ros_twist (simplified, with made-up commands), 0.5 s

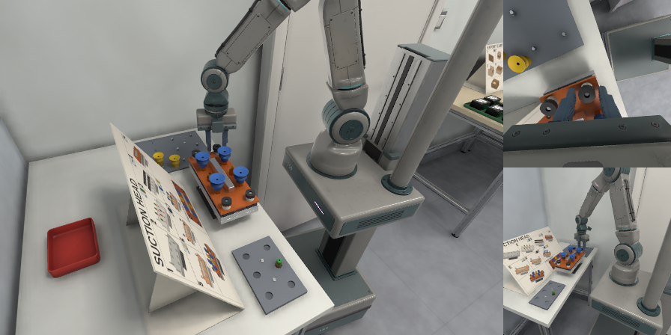R 413 -118 110, -1 0 -100, -99 15 1, 36. Base. Camera 586 590 621, -30 -72 -63, -94 33 7

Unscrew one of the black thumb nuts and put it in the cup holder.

twist: {linear: {x: -0.001, y: 0.000, z: 0.000}, angular: {x: -0.01, y: -0.01, z: -2.04}}
gripper: {position: 0.000}
cmd_vel: {linear: {x: 0.000, y: 0.000}, angular: {z: 0.000}}
